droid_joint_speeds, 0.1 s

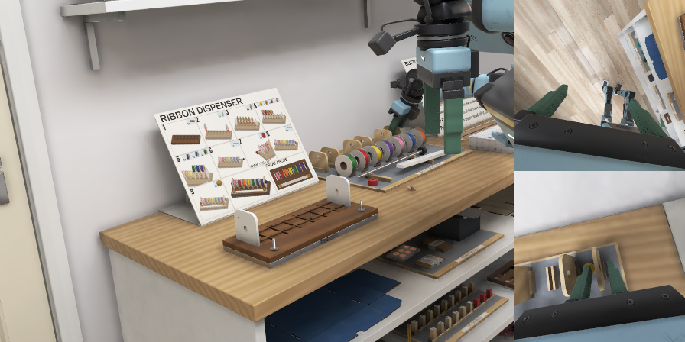R joints 138 105 -98 57 -93 63 -6, 283 -900 51, 36 -34 -87, -68 -73 0, 28. L joints 18 132 48 107 137 -98 45, 393 284 319, 0 0 -100, 0 -100 0, 110. Torso joints 303. Base. Camera 581 1113 523, 8 -96 -28, -99 -6 -8

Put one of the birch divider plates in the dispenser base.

[-0.01, 0.01, 0.01, 0.01, -0.01, 0.00, 0.01, 1.00, 0.00, 0.00, 0.00, 0.00, 0.00, 0.00, 0.00, 0.00, 0.000, 0.000, 0.000, 0.00]
